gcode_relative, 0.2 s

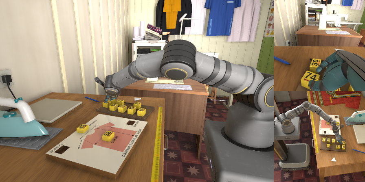R 640 -191 50, 63 -21 -75, -32 -95 0, 13, tips 13 21 104, 13 57 104, 6 37 61. Base. Camera 277 535 347, 26 -92 -29, -96 -27 0

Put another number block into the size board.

G91 G1 X4.9 Y-1.1 Z-9.6 A0.0 B0.0 C0.0 S20.8
M100 (thumb) -0.4 -5.9 1.5
M100 (index) -0.5 5.3 1.5
M100 (middle) -1.0 0.0 0.9
